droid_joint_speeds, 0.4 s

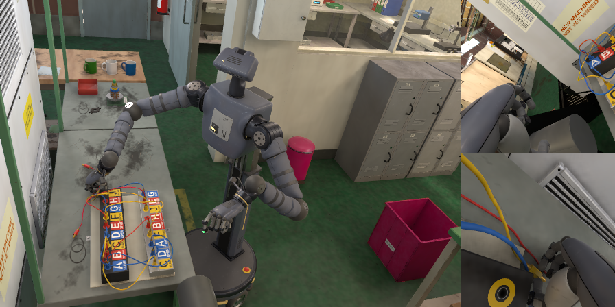R joints 62 39 -83 79 45 -84 87, 575 -287 5, -27 2 -96, 69 -69 -21, 4, tips 18 33 104, 18 62 105, 6 43 72, -10 40 64, -22 39 57. L joints 5 48 18 127 46 -75 -1, 504 393 255, 37 15 -92, -91 24 -32, 35, tips 15 -12 111, 15 -81 112, 7 -44 74, -10 -40 66, -21 -39 59. Torso joints 781. Base. Camera 1240 1012 1237, -64 -53 -55, -70 70 14

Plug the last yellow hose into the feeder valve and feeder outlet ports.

[-0.04, -0.03, -0.01, -0.07, -0.02, 0.05, 0.00, 0.90, -0.001, -0.009, 0.004, -0.001, 0.008, 0.005, -0.001, 0.000, 0.007, 0.000, 0.000, 0.006, 0.002, 0.001, 0.005, 0.00, 0.00, 0.00, 0.00, 0.00, 0.00, 0.00, 0.63, 0.000, 0.000, 0.000, 0.000, 0.000, 0.000, 0.000, 0.000, 0.000, 0.000, 0.000, 0.000, 0.000, 0.000, 0.000, 0.000, 0.000, 0.000, 0.000]
